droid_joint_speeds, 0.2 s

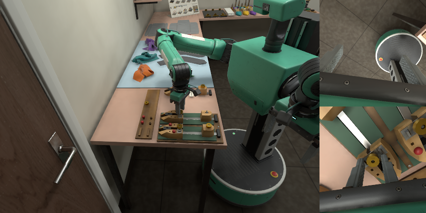R joints 107 24 -96 106 -76 87 -43, 509 -34 893, 0 0 -100, 83 56 0, 32. L joints 149 74 -114 117 119 -112 46, 398 399 1058, 0 0 -100, 0 -100 0, 110. Torso joints 455. Base. Camera 828 599 1492, -25 -74 -63, -93 37 -7

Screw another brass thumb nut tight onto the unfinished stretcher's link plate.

[-0.12, 0.01, 0.14, 0.01, -0.08, 0.10, -2.22, 0.71, 0.00, 0.00, 0.00, 0.00, 0.00, 0.00, 0.00, 0.00, 0.000, 0.000, 0.000, 0.00]
